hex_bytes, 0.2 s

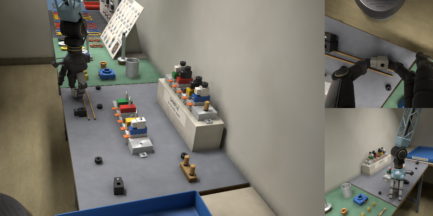R -318 638 1292, 1 100 0, -61 0 79, 42, tips 0 -33 175, 30 106 171, 0 32 178, -30 100 174. Camera 681, 4 47 88, 100 -9 0

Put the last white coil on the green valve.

7857187337F98169FDD2E8008008008007EE80B800800800800800800
